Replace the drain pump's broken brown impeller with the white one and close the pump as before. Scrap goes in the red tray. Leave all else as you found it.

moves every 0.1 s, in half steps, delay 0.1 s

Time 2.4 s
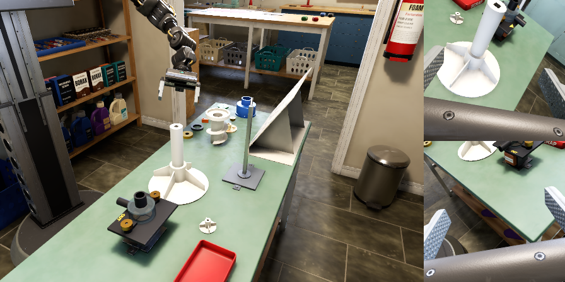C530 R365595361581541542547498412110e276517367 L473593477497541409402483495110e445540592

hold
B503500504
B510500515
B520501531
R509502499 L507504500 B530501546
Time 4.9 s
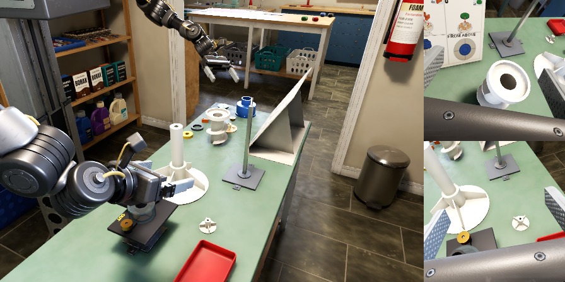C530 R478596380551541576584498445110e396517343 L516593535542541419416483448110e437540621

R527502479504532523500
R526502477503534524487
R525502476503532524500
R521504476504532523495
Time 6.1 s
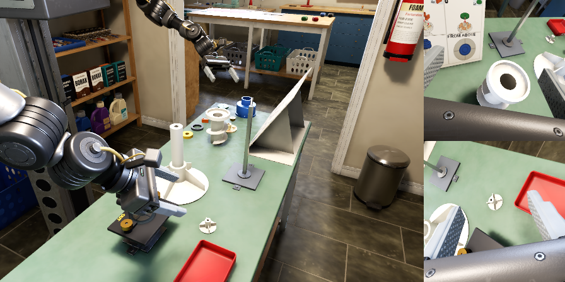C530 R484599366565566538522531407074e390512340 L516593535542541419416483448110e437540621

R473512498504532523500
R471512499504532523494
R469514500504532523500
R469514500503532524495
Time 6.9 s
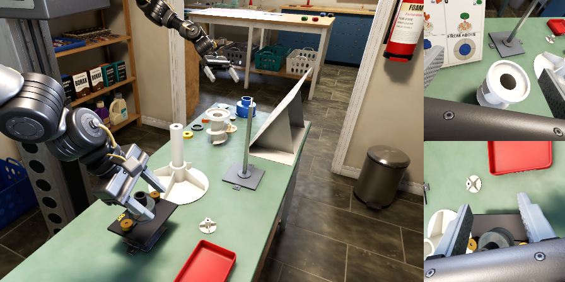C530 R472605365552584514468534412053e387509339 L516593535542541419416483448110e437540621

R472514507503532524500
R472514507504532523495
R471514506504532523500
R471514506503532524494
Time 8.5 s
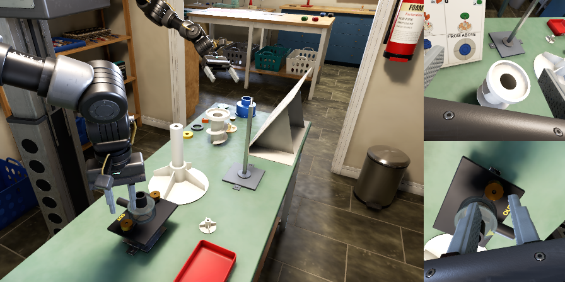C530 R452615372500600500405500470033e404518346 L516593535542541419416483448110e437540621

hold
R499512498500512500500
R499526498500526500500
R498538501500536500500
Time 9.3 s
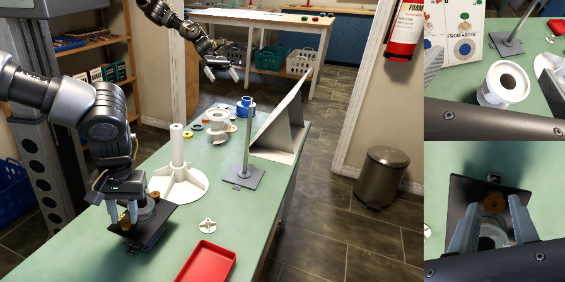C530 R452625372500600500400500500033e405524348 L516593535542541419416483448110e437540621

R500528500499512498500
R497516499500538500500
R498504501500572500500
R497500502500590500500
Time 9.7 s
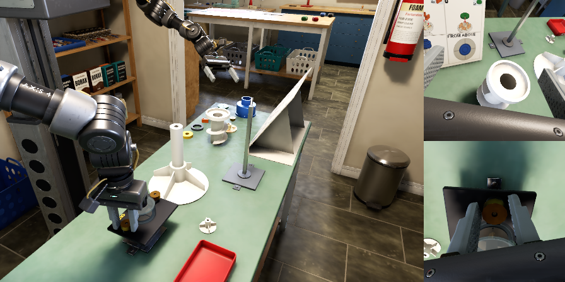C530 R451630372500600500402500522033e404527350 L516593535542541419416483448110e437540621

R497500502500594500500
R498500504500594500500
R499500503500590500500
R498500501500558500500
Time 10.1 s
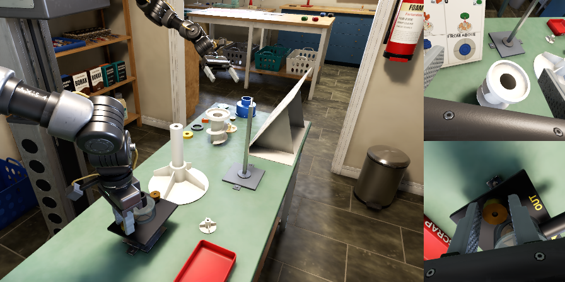C530 R451630372500600500437500577033e402530351 L516593535542541419416483448110e437540621

R499500498500522500500
hold
R500498500500500500483
hold
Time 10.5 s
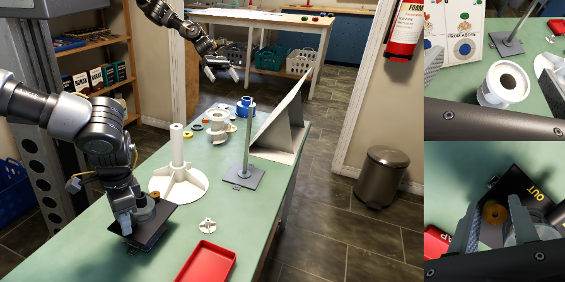C530 R451630372500600500451500587033e401531351 L516593535542541419416483448110e437540621

hold
hold
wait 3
R500500500500454500500e511488496
R502500499500408500500
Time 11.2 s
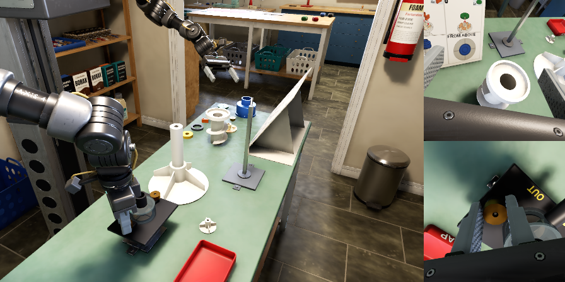C530 R451630372500600500450500586027e401531351 L516593535542541419416483448110e437540621

R503500498500384500500
R503500498500382500500
R503500501500384500500
R503500501500384500500
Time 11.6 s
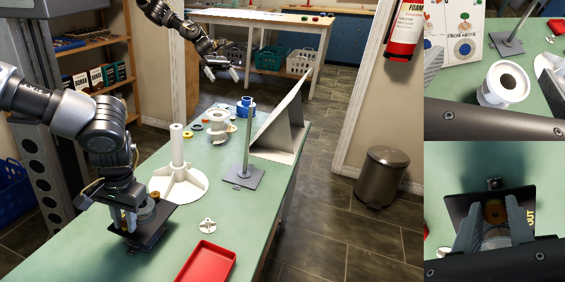C530 R452630372500600500403500524027e404528350 L516593535542541419416483448110e437540621

R504500502500382500500
R502500503500390500506
R501500502500428500500
R498500501500480500510
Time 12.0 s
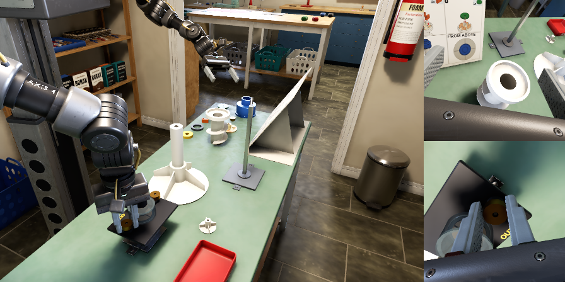C530 R452630372500600500414500449027e407525350 L516593535542541419416483448110e437540621

R496500500500542500506
R497500499500590500500
R497500499500612500500
R496500500500618500500e489510502
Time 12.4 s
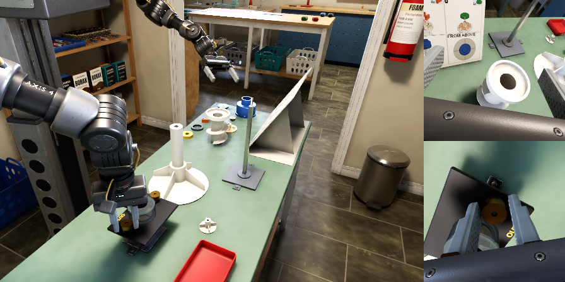C530 R452630372500600500402500482033e406526350 L516593535542541419416483448110e437540621

R496500500500618500500
R497500502500618500500
R495500503500616500500
R498500504500616500500
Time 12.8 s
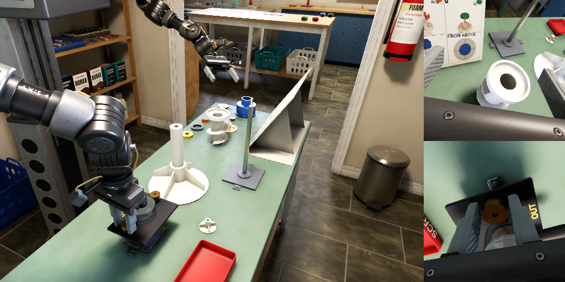C530 R451630372500600500421500561033e403529350 L516593535542541419416483448110e437540621

R499500503500616500500
R498500504500610500497
R498500501500570500500
R500500500500518500484
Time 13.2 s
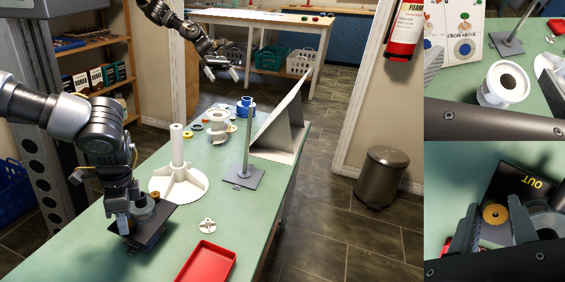C530 R451630373500600500486500599030e400532352 L516593535542541419416483448110e437540621

R502500499500456500500
R502498496500410500500
R502498496500388500500
R503498498500384500500
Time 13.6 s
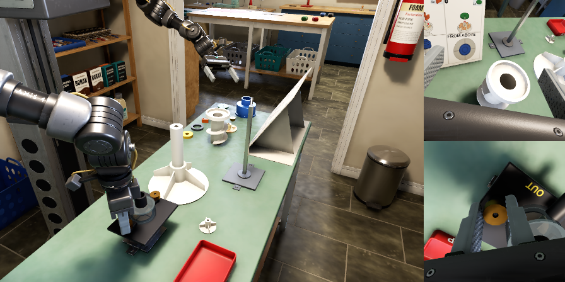C530 R451630372500600500452500588027e401532351 L516593535542541419416483448110e437540621

R503498498500382500500e519480493
R504498500500382500500
R504498500500382500500
R504498502500384500500
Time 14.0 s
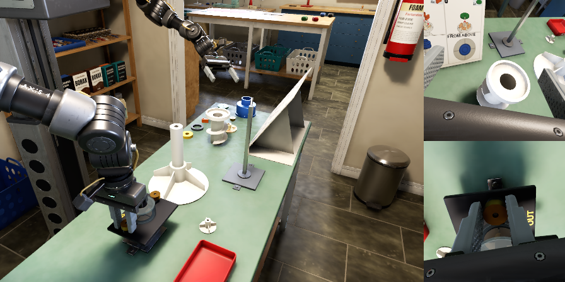C530 R451630372500600500403500524027e404528350 L516593535542541419416483448110e437540621

R504498502500382500500
R502498503500390500506
R501498502500428500500
R499500503500482500510
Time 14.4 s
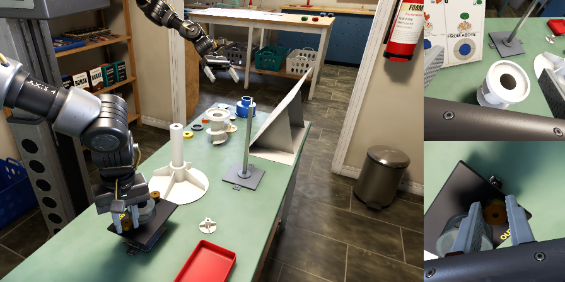C530 R452630372500600500414500449027e407525350 L516593535542541419416483448110e437540621

R497500502500542500506
R496500500500588500500
R496500498500614500500
R495500499500618500500e489510502
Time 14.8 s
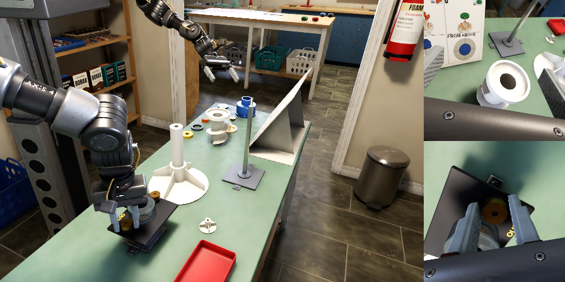C530 R452630372500600500402500482033e406526350 L516593535542541419416483448110e437540621

R496500500500618500500
R497498502500618500500
R495500503500618500500
R498500504500616500500
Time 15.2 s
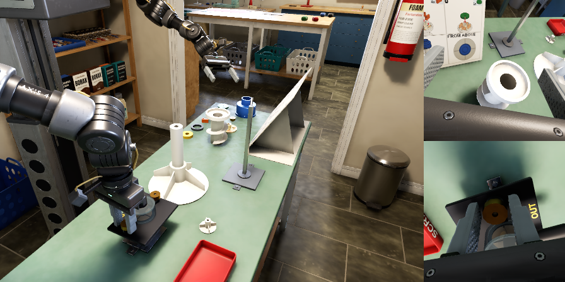C530 R451630372500600500421500561033e403529350 L516593535542541419416483448110e437540621

R498500504500616500500
R498500504500610500497
R498500501500570500500
R500500500500520500483
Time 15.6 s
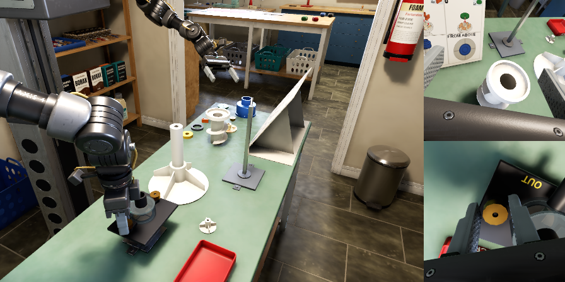C530 R451630373500600500486500599033e400532352 L516593535542541419416483448110e437540621

R502500499500458500500
R502500496500410500500
R502500496500388500500
R503500498500382500500e518480491
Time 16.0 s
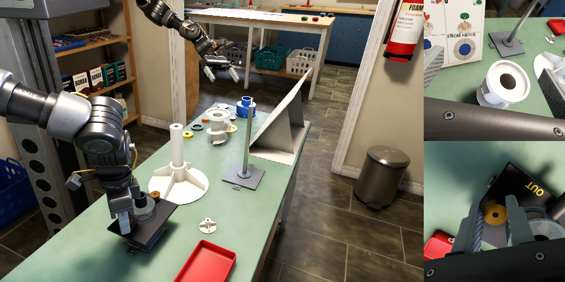C530 R451630372500600500452500588027e401531351 L516593535542541419416483448110e437540621

R503500498500382500500
R504500500500384500500
R504500500500384500500
R503500501500382500500
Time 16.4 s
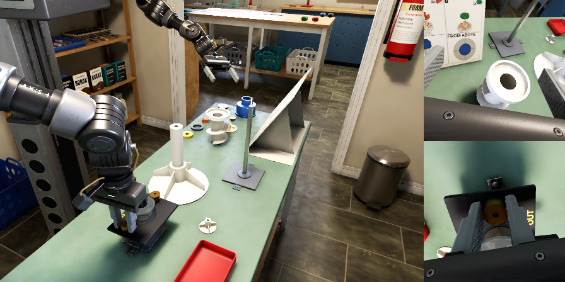C530 R451630372500600500403500525027e404528350 L516593535542541419416483448110e437540621

R504500502500382500500
R502500503500390500506
R501500502500430500500
R499500503500480500510
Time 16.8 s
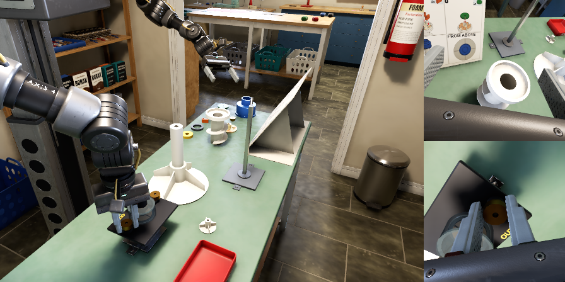C530 R452630372500600500414500449027e407525349 L516593535542541419416483448110e437540621

R496500500500542500506
R496500500500588500500
R496500498500612500500
R496500500500616500500e490510503
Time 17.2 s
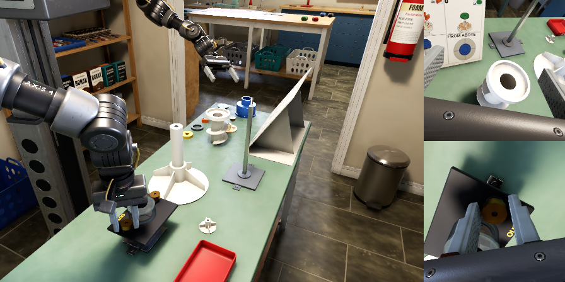C530 R452630372500600500402500483033e406526350 L516593535542541419416483448110e437540621

R496500500498616501500
R497500502500618500500
R497500502500618500500
R498498504500618500500
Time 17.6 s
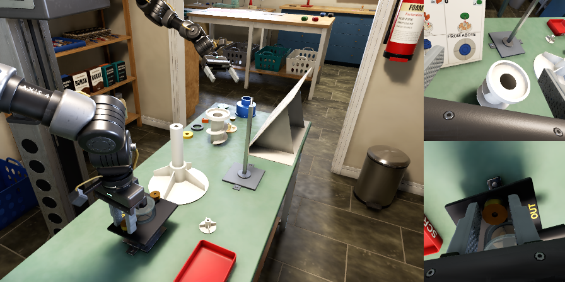C530 R451630372500600500421500561033e403529350 L516593535542541419416483448110e437540621

R498500504500616500500
R498500504500608500496
R498500501500570500500
R501500502500520500484
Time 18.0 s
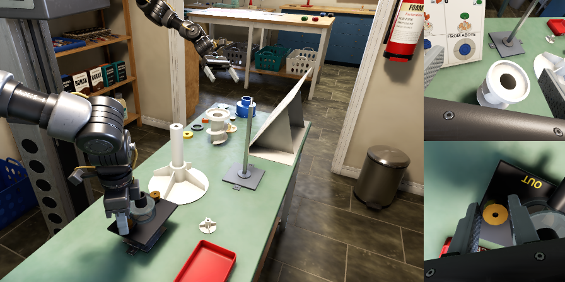C530 R451629373500600500486500599029e400532352 L516593535542541419416483448110e437540621

R500500500500458500500
R501500497500410500500
R502500496500386500500e515480491
R502500496500384500500
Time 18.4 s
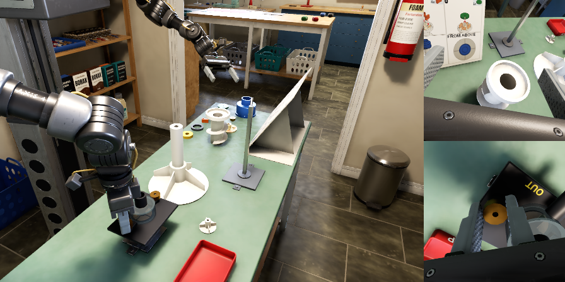C530 R451629372500600500452500588027e401531351 L516593535542541419416483448110e437540621

R503500498500384500500
R503500498500382500500
R504500500500382500500
R503500501500382500500
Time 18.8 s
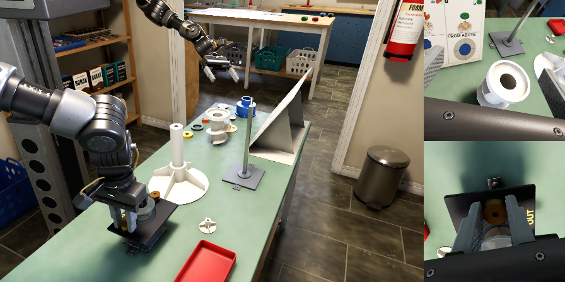C530 R452629372500600500403500524027e404528350 L516593535542541419416483448110e437540621

R503500501500382500500
R504500502500390500500
R501500502500428500500
hold
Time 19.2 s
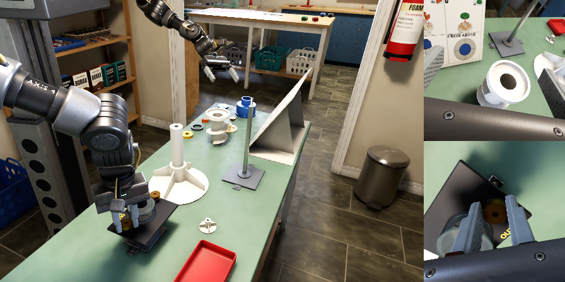C530 R452629372500600500414500449027e406525349 L516593535542541419416483448110e437540621

hold
hold
R498500501500502500506
R498500501500510500510
R497500499500548500506
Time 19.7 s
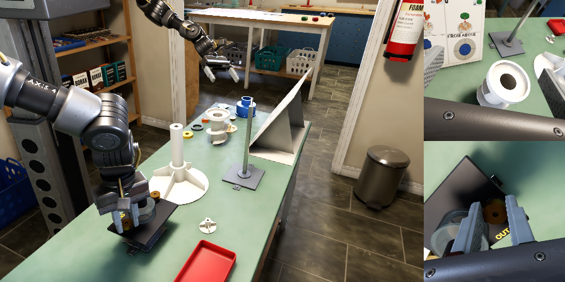C530 R452629372500600500417500445027e407525349 L516593535542541419416483448110e437540621

R497500499500590500500e494506501
R495500499500614500500
R496500500500616500500
R496500500500616500500
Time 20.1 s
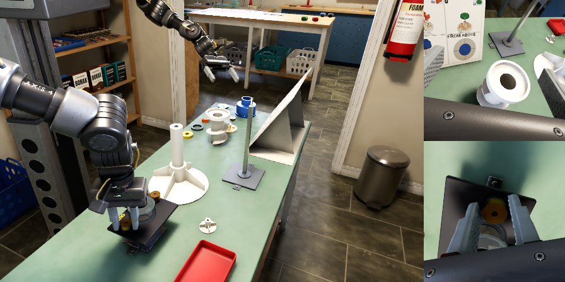C530 R451629372500600500400500503033e405526350 L516593535542541419416483448110e437540621

R497500502500618500500
R497500502500618500500
R498500504500616500500
R498500504500616500500
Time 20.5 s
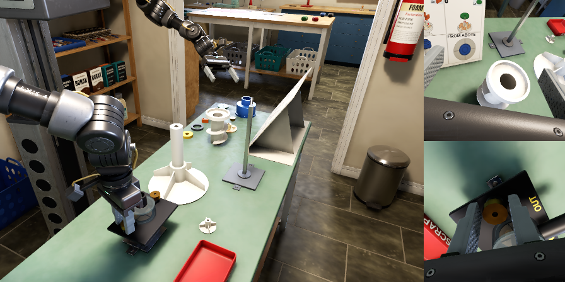C530 R451629372500600500435500576033e402530350 L516593535542541419416483448110e437540621

R498500504500610500497
R498500501500570500500
R500500500500518500483
R502500499500458500500
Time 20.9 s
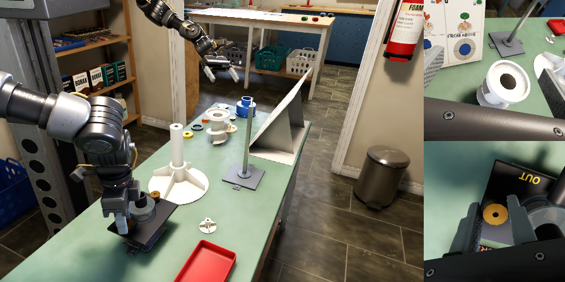C530 R451629373500600500490500600027e400533352 L516593535542541419416483448110e437540621

R502500496500412500500e515482494
R502500496500388500500
R502500496500382500500
R503500498500382500500
